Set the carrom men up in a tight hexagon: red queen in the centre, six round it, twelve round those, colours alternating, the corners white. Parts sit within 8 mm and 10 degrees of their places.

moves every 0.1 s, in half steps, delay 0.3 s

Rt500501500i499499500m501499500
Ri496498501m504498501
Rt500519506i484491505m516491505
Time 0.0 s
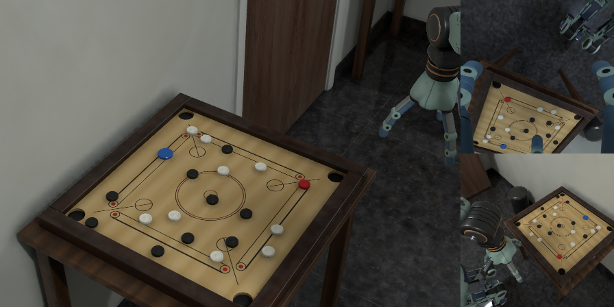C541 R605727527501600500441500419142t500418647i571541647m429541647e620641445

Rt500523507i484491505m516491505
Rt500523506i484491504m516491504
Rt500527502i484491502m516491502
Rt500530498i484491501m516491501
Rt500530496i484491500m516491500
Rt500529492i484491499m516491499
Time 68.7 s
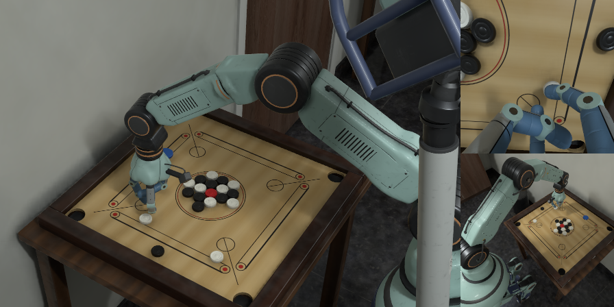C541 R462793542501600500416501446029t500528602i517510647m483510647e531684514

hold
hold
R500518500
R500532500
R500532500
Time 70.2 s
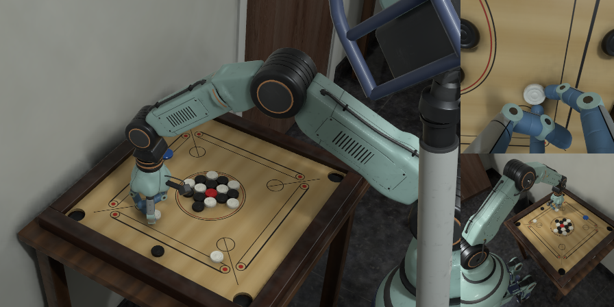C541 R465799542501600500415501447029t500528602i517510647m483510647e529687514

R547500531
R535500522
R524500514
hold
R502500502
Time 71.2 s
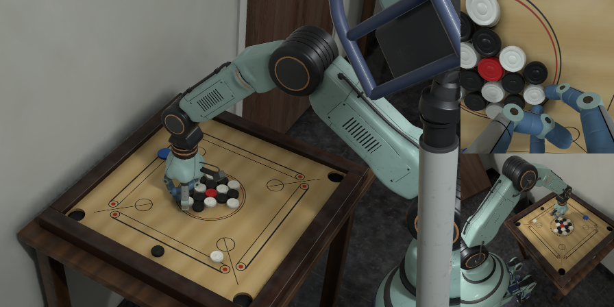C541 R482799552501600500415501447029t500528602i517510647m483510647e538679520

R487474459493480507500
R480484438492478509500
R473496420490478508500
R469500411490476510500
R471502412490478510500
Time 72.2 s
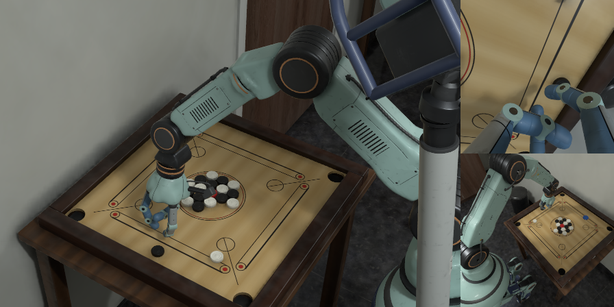C541 R471793522490599487438484423029t500528602i517510647m483510647e538672510

hold
R500500500
hold
R500502500
R500516500
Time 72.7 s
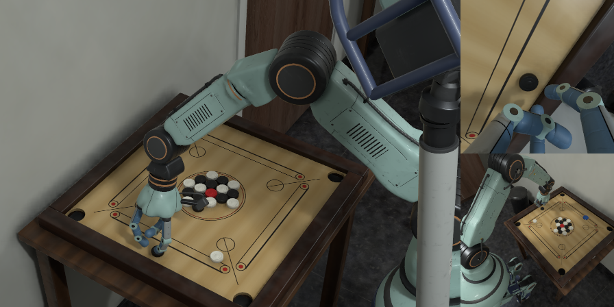C541 R467793512488597480449476417029t500528602i517510647m483510647e536673507

R500530500
R500530500
R502524500
R502514502
R503506507
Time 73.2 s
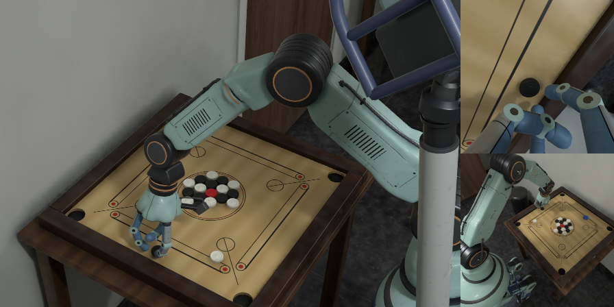C541 R467798512488597480449476417029t500528602i517510647m483510647e535675507

R514500515500498498500
R524498524503496496500
R537498533507492497500
R548500539509490495500
R559500549509488495500
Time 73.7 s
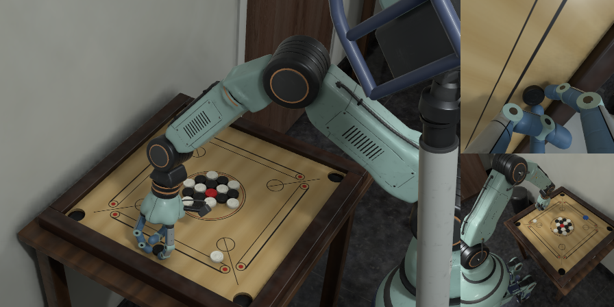C541 R469800515489597480450477417029t500528602i517510647m483510647e534677508

R570498555511484494500
R575498558513484494500
R575498560513484494500
R566498562513484494500
R557500561513486494500
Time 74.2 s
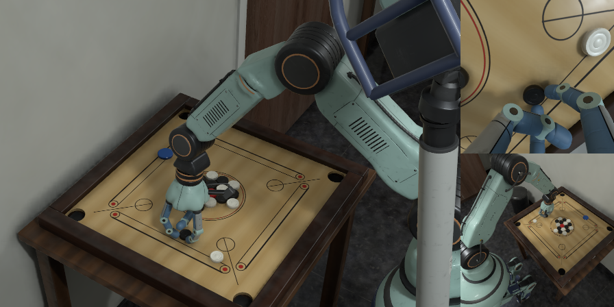C541 R485800527495599487459486410029t500528602i517510647m483510647e539672512

R543500554511488496500
R529500546509490495500
R518500536507494497500
R510500526504496499500
R504500513
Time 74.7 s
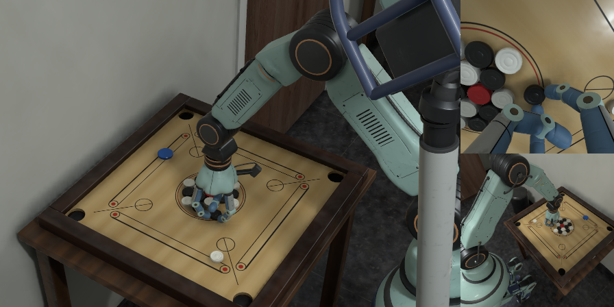C541 R501799543499600497471497404029t500528602i517510647m483510647e546668516

R501500504
hold
hold
hold
hold
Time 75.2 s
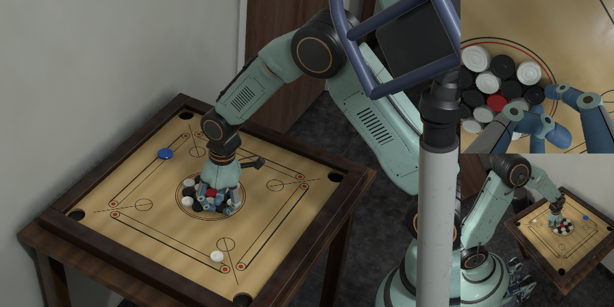C541 R503799547500600500474500404029t500528602i517510647m483510647e547668518

hold
R498486498500496500500
R497472493500492500500
R498468477500492500500
R499474459500492500500
R497484437500494500500
R498494420500494498500
R498498416500492498500
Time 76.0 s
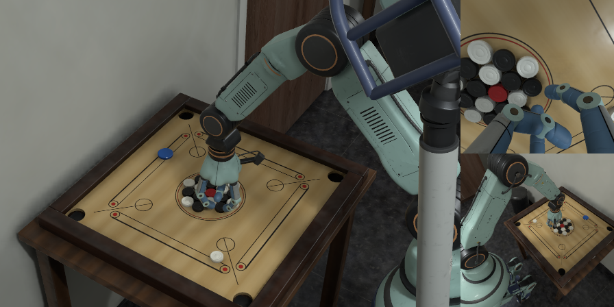C541 R503795545500600500478500403029t500528602i517510647m483510647e549665516

R498500416498494500500
R497500414498494502500
R496500416500492500500
R498500429500492500500
R497500445498494500500
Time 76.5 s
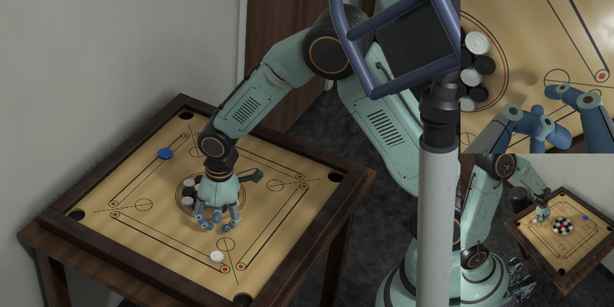C541 R502793525501600500484500401029t500528602i517510647m483510647e550660506

R499500471
R499500492
hold
hold
R500518500
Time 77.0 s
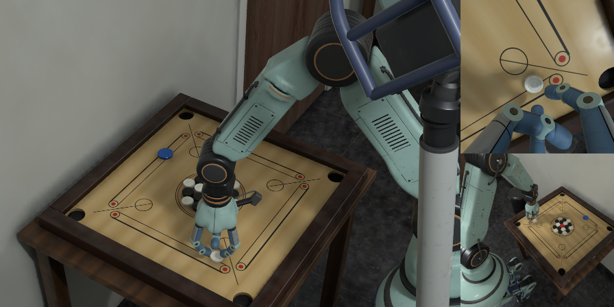C541 R501793509501600500490500401029t500528602i517510647m483510647e549658499

R500532500
R500532500
R500522500
R502512502
R501506506
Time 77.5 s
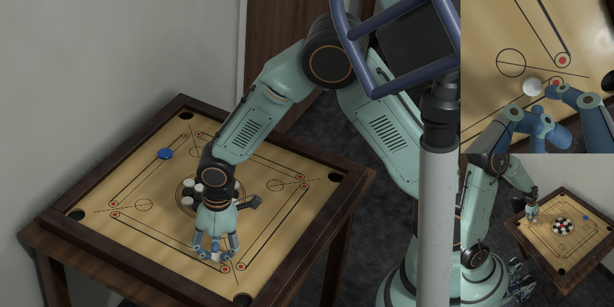C541 R501796508501600500490500401029t500528602i517510647m483510647e547660500

R501502518500498500500
R500500533500494500500
R500500547500490500500
R496500556500488500500
R490500569500486500500
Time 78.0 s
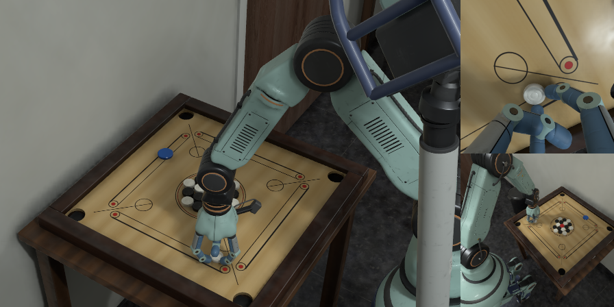C541 R501799510501600500490500400029t500528602i517510647m483510647e545662501

R486500579502484500500
R487500577502484500500
R485500573500486500500
R487500561500488500500
R489500551502490500500
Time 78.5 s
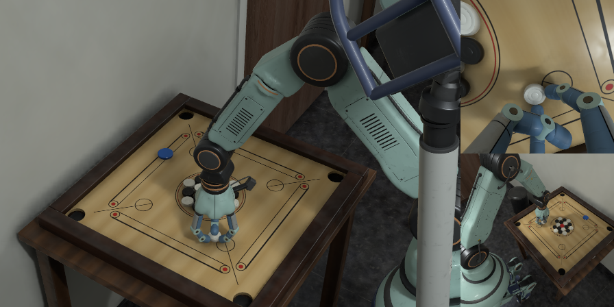C541 R500799527501600500502500400029t500528602i517510647m483510647e545665509

R494500537502492500500
R496500524
R498500512500498500500
hold
hold
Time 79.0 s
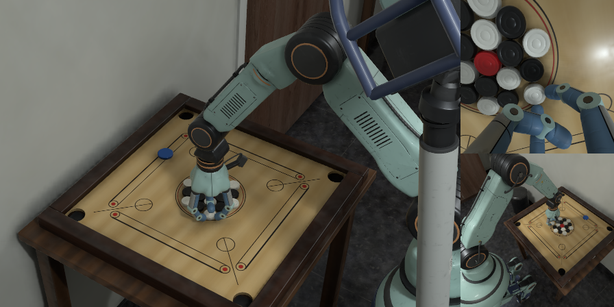C541 R497799542501600500513499401029t500528602i517510647m483510647e544669516

hold
hold
R500486498t500482527i502501500m498501500
R501472494t500448543i513507500m487507500
R512462490t500431539i523513500m477513500
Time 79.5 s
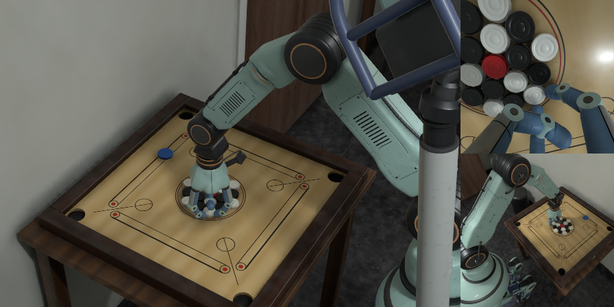C541 R497799544501600500514499401029t500528602i517510647m483510647e544670516

R523458486t500438520i531518500m469518500
R534444479t500451506i534520500m466520500
R543432475t500454500i535520499m465520499
R549428472500500500500t500468500i524514499m476514499
R552430470i514508499m486508499
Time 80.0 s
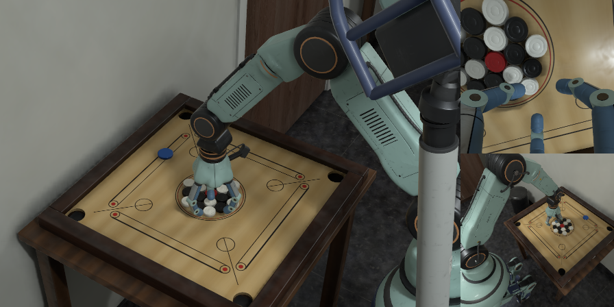C541 R499792542501600500514500401062t500465646i536520647m464520647e549664513

R554430467t500494499
R556432467t500497499
R559436466
R561440464
R563446462
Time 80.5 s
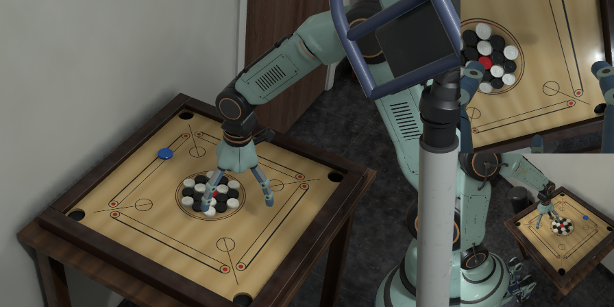C541 R512773534500600500514500401142t500420647i571541647m429541647e566649503

R565454463
R559466464
R548482472
R527492484
hold
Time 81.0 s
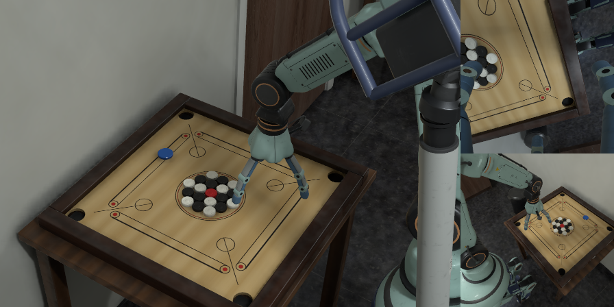C541 R529757524500600500514500401142t500418646i571541647m429541647e588640491

hold
hold
hold
hold
hold
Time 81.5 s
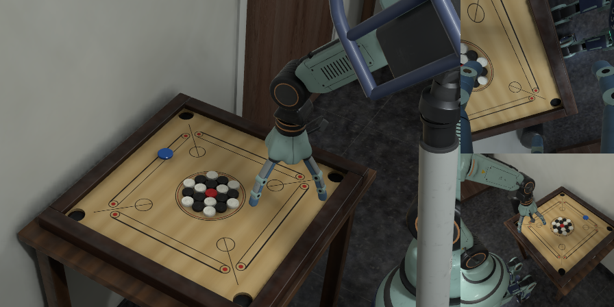C541 R536755519501600500514500401142t500418646i571541647m429541647e595638487

hold
hold
hold
hold
hold
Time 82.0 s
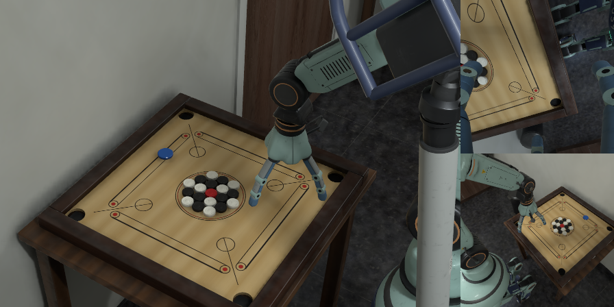C541 R536755520501600500514500401142t500418646i571541647m429541647e595638487

hold
hold
hold
hold
hold
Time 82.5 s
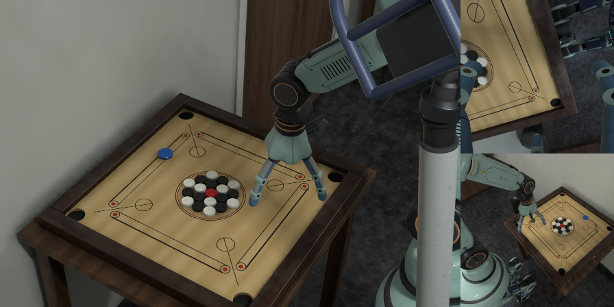C541 R536755520501600500514500401142t500418646i571541647m429541647e595638487

done
